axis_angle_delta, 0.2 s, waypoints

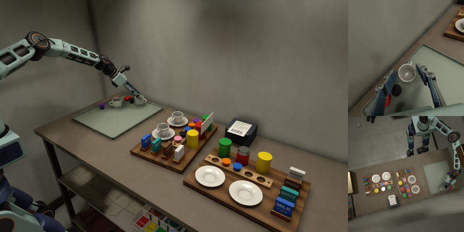R 810 76 856, 52 -38 -77, -59 -81 0, 67. Base. Camera -111 -863 1424, 71 51 -49, 58 -81 -1

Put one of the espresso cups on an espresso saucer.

position: 0.0 0.0 -1.6
